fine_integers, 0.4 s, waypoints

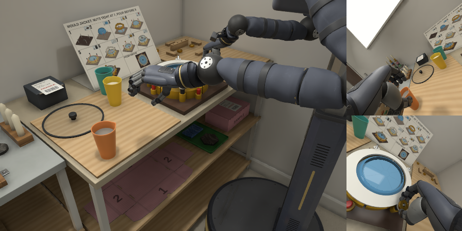R 366 -111 903, 0 1 -100, 93 -37 0, 19, tips 11 27 124, 23 59 125, 4 63 126, -10 43 56, -22 42 50. L 374 354 999, 50 7 -87, -86 -11 -50, 44, tips 15 -18 124, 21 -76 125, 4 -77 125, -12 -77 121, -27 -78 109. Base. Camera -28 913 1396, 41 -72 -56, -87 -49 -1
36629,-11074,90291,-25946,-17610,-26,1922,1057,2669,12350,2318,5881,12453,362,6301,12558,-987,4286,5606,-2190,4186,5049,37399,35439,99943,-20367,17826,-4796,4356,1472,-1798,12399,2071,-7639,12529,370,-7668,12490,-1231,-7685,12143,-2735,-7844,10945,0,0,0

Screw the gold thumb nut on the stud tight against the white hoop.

36500,-11140,90312,-26691,-16462,-27,0,1860,5667,11345,2124,4412,11982,554,4261,11756,-998,4307,5603,-2154,4189,5039,37434,35365,99986,-20364,17826,-4796,4381,1484,-1774,12400,2071,-7646,12531,367,-7673,12486,-1228,-7690,12139,-2731,-7851,10938,1,-1,-1
